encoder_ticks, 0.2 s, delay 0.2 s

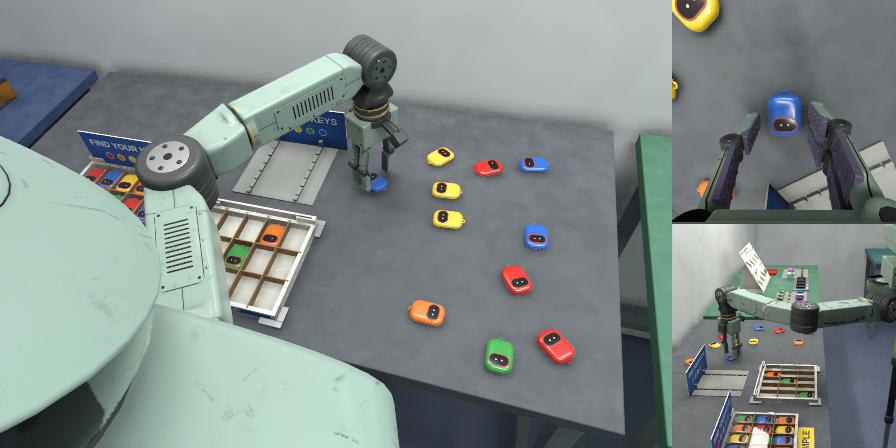R joints -40 94 89 78 86 92 86, 828 9 35, 0 0 -100, -83 56 0, 52. Torso joints 617. Base. Camera 117 -201 736, 60 26 -75, 30 -95 -9
1594,3123,3057,2932,3023,3098,3029,52,617,0,0,2048

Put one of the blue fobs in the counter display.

1593,3121,3062,2939,3029,3093,3024,52,617,0,0,2048
